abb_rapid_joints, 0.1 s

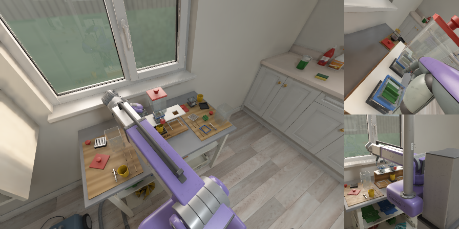R joints -6 95 111 -38 -102 95, 635 -54 247, -3 -1 -100, -10 -100 1, 66, tips 14 -9 122, 16 103 119, 6 39 93, -8 32 78, -18 32 71. Torso joints 692. Base. Camera 23 124 874, 58 -41 -71, -58 -82 0
MoveAbsJ [-5.8,95.4,111.2,-37.6,-102.4,94.7], vmax, fine, tool0;
g_MoveTo 65.5;
Set_thumb [14.5,-9.5,122.2];
Set_index [16.1,102.7,118.8];
Set_middle [5.6,39.3,92.9];
Set_ring [-8.4,31.7,78.0];
Set_little [-18.2,32.3,70.6];
Set_torso [691.5];
Set_base [0.0,0.0,0.0];

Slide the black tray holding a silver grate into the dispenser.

MoveAbsJ [-5.8,95.4,115.1,-37.4,-102.2,94.8], vmax, fine, tool0;
g_MoveTo 64.4;
Set_thumb [14.5,-8.9,122.2];
Set_index [16.0,103.0,118.9];
Set_middle [5.8,36.4,86.4];
Set_ring [-8.5,31.5,77.6];
Set_little [-18.2,32.9,70.7];
Set_base [-0.1,0.0,0.0];
